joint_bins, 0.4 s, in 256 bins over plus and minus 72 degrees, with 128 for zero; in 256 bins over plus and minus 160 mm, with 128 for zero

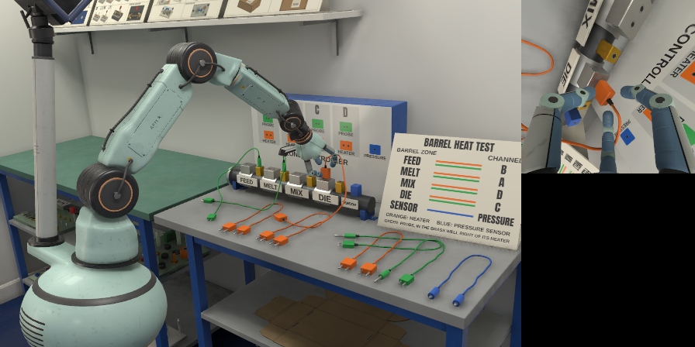R joints 13 29 90 38 17 -46, 666 -124 948, 63 0 -78, 78 1 63, 42, tips 0 -29 146, 26 15 147, -25 14 146. Torso joints 215. Base. Camera -646 -1075 1443, 70 65 -30, 67 -74 -7

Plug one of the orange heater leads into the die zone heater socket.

128 127 129 133 126 123 52 128 132 128 123 125 128 132 126 128 128 128 128 128
